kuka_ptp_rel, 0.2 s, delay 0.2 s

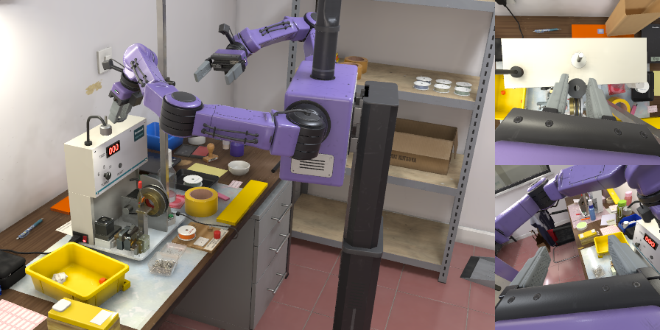R joints 158 70 45 143 -21 -21 154, 363 -32 528, 26 92 -30, 95 -30 -10, 94. L joints 99 20 92 77 54 89 11, 639 17 396, 43 -17 -89, -37 -93 -1, 30. Torso joints 795. Base. Camera -54 1572 1007, 17 -89 -41, -98 -20 4

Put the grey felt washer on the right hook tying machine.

L: PTP_REL {A1 -0.22, A2 -1.13, A3 -0.06, A4 -2.18, A5 0.31, A6 -0.49, A7 -0.88}
L: GRIP(0.0)
